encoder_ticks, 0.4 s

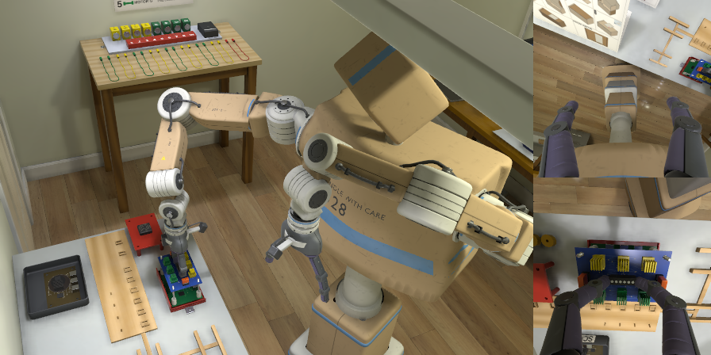R joints 74 71 -111 109 -57 -16 58, 258 -441 915, -1 0 -100, 40 91 -1, 34, tips 0 -25 146, 0 26 146. L joints 129 -12 -95 91 -75 38 -74, 284 -21 1233, 0 0 -100, 0 -100 0, 126, tips 0 75 146, 0 -74 147. Torso joints 663. Base. Camera 915 409 2095, -60 -50 -62, -67 74 5
2885,2858,789,3284,1400,1863,2703,34,0,-25,146,0,26,146,3514,1914,965,3081,1196,2475,1206,126,0,75,146,0,-74,147,663,0,0,2048

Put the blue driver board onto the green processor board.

2874,2853,787,3273,1414,1861,2696,19,0,-9,141,0,2,138,3514,1914,965,3081,1196,2475,1206,126,0,75,146,0,-74,147,663,0,0,2048
